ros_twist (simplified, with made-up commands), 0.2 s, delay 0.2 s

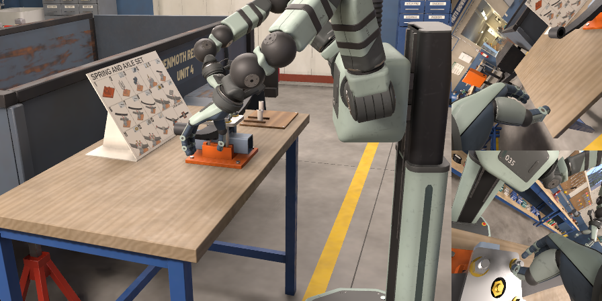R 434 -62 950, -2 3 -100, -57 82 3, 11, tips 17 22 104, 13 55 105, 6 37 54, -9 36 48. L 434 381 997, 0 -1 -100, -97 25 0, 40, tips 37 -22 103, 17 -75 105, 6 -75 107, -11 -74 102. Base. Camera 278 1467 1388, 10 -94 -34, -99 -10 -3

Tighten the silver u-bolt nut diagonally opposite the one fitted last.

right_twist: {linear: {x: -0.002, y: -0.003, z: -0.002}, angular: {x: 0.00, y: 0.00, z: 0.00}}
right_gripper: {position: 0.017}
right_thumb: {thumb_x: 0.000, thumb_y: 0.000, thumb_z: 0.000}
right_index: {index_x: 0.000, index_y: 0.000, index_z: 0.000}
right_middle: {middle_x: -0.005, middle_y: -0.002, middle_z: 0.014}
right_ring: {ring_x: 0.000, ring_y: 0.000, ring_z: 0.000}
left_twist: {linear: {x: 0.000, y: 0.000, z: 0.000}, angular: {x: 0.00, y: 0.00, z: 0.00}}
left_gripper: {position: 0.040}
left_thumb: {thumb_x: 0.000, thumb_y: 0.000, thumb_z: 0.000}
left_index: {index_x: 0.000, index_y: 0.000, index_z: 0.000}
left_middle: {middle_x: 0.000, middle_y: 0.000, middle_z: 0.000}
left_ring: {ring_x: 0.000, ring_y: 0.000, ring_z: 0.000}
cmd_vel: {linear: {x: 0.000, y: 0.000}, angular: {z: 0.00}}
